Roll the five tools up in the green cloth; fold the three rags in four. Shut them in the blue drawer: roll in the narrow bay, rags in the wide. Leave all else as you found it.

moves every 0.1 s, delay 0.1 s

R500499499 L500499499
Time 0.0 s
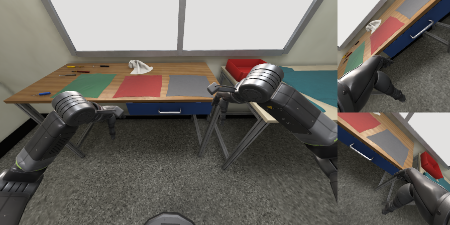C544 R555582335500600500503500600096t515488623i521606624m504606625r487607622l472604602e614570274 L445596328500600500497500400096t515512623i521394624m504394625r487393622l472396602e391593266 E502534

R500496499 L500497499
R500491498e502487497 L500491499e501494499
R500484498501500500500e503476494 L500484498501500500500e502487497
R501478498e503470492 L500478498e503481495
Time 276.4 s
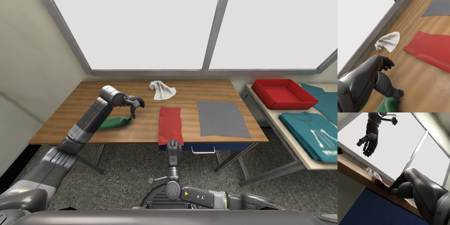C549 R505646319500547588500412547000t513538626i517553626m502551628r487547622l472549610e580628246 L457624359501600500463500407080t515500624i521406625m504406625r488405622l472404607e404603278 E500549

R501496500499500500500
R501492501497499499500
R501487502496499500500
R501483504495500500500e505497505
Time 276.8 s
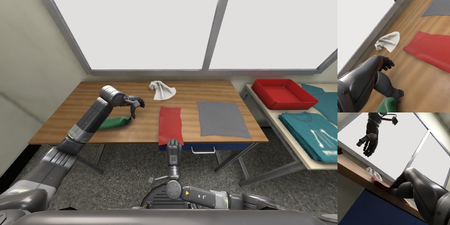C549 R505644319500549587499413549000t513538626i517553626m502551628r487547622l472549610e581628246 L457624359501600500463500407080t515500624i521406625m504406625r488405622l472404607e404603278 E500549

R501480507493500500500
R501478512490500500500
R501478515488500500500
R500478516488500500500
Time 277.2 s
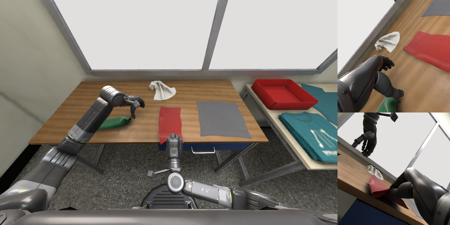C549 R505636323500560580499420560000t513538626i517553626m502551628r487547622l472549610e582627248 L457625359500600500463500407080t515500624i521406625m504406625r488405622l472404607e404603278 E500549

R500479516489500500500
R501480517489500500500
R501481519488500500500
R501482521488500500500e490495524
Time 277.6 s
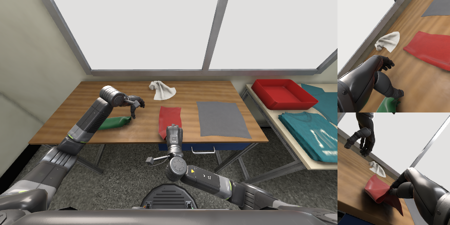C549 R505629330500573569499431573000t513538626i517553626m502551628r487547622l472549610e580627253 L457625359501600500463500407080t515500624i521406625m504406625r488405622l472404607e404603278 E500549

R500484522488500500500
R501486523487500500500
R501488523486500500500
R501489525486500500500
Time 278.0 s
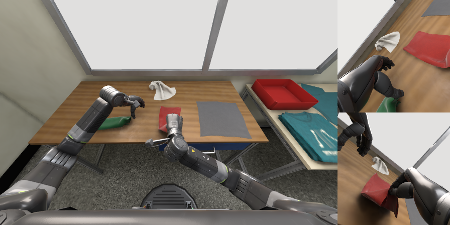C549 R505623339500584553499447584000t513538626i517553626m502551627r487547622l472549610e575624263 L457625359501600500463500407080t515500624i521406625m504406625r488405622l472404607e404603278 E500549

R501491525487500500500
R501493526487500500500
R501496526486500500500e487485527
R501498526486500500500
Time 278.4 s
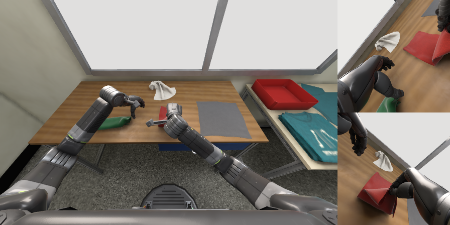C549 R505620349500594535499465594000t513539626i517553626m502551627r487547622l472549610e569620274 L457625359500600500463500407080t515500624i521406625m504406625r488405622l472404607e404603278 E500549

R501501525487500500500
R501503525487500500500
R501505524486500500500
R501506524486500500500
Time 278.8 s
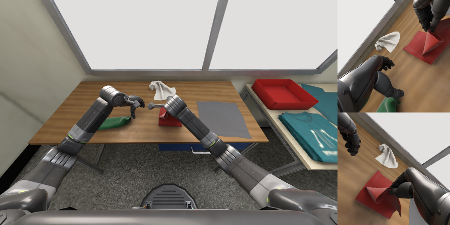C549 R505622360500599515499485599000t513539626i517553626m502551627r487547622l472549610e563613284 L457625359500600500463500407080t515500624i521406625m504406625r488405622l472404607e404603278 E500549

R501508524487500500500
R501509523488500500500
R502511522488501500500
R501512521489500500500
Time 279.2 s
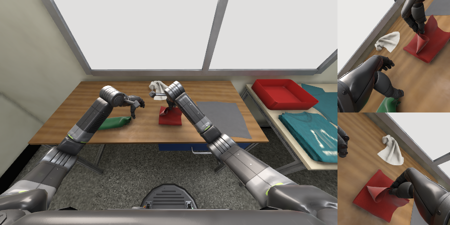C549 R505626370501600494499506600000t513539626i517553626m502551627r487547622l472549610e556605292 L457625359501600500463500407080t515500624i521406625m504406625r488405622l472404607e404603277 E500549

R501514520491500501500e492477517
R501516518492500501500e495476517
R502517517493500500500e493475516
R501517516493500500500e488474515
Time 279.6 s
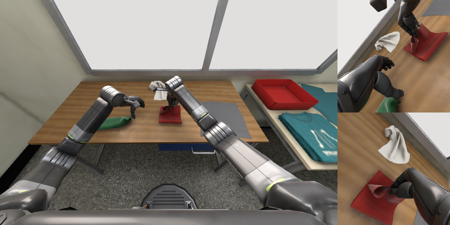C549 R505633378500598479499521598000t513539626i517553626m502551627r487547622l472549610e552596299 L457625358500600500463500407080t515500624i521406625m504406625r488405622l472404607e404603277 E500549

R501515514494501500500e486473513
R501512510495501500500e485475510
R502509508497500500500e485478508
R502506506498500500500e485482505
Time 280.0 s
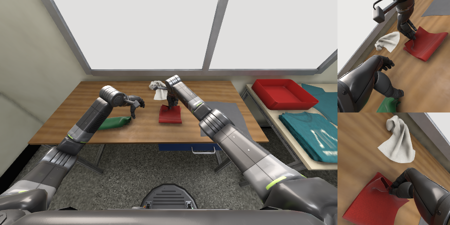C549 R505640383500596470499530596000t513539626i517553626m502550627r487547622l472549610e546584305 L457624358501600500463500407080t515500624i521406625m504406625r488405622l472404607e404603277 E500549

Re491489503
hold
hold
hold
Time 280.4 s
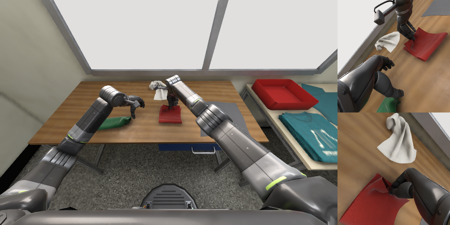C549 R505641384500595469499531595000t513539626i517553626m502550627r487547622l472549610e543580306 L457625358501600500463500407080t515500624i521406625m504406625r488405622l472404607e404603277 E500549

hold
hold
R501499498
R501499497
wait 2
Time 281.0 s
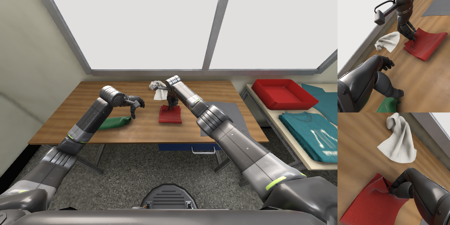C549 R505641384500595469499531595000t513539626i517553626m502550627r487547622l472549610e543580306 L457625358501600500463500407080t515500624i521406625m504406625r488405622l472404607e404603277 E500549

hold
R501498499
R501498498
R501500495
R502503493
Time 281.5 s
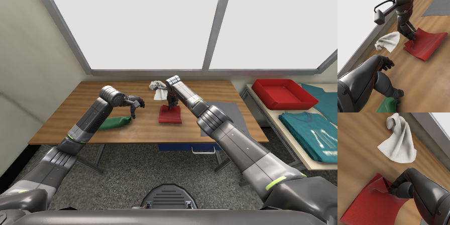C549 R505641384500595469499531595000t513539626i517553626m502550627r487547622l472549610e544580306 L457625358501600500463500407080t515500624i521406625m504406625r488405622l472404607e404603277 E500549

hold
hold
hold
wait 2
R501498499t504528489m502491495l500501500
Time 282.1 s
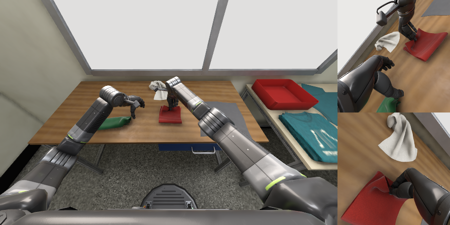C549 R505642382500595469499531595000t514539626i517553626m502550627r487547622l472549610e545583305 L457625358501600500463500407080t515500624i521406625m504406625r488405622l472404607e404603277 E500549

Rt503515494i503493497m502499497r500507501l500505500e501494503
R501497500t502496498i503509501m501512500r499516501l499517501
Rt501486498i502514500m501515499r500518501l500519500
R500498500t500483499i501514499m501514499r501511499
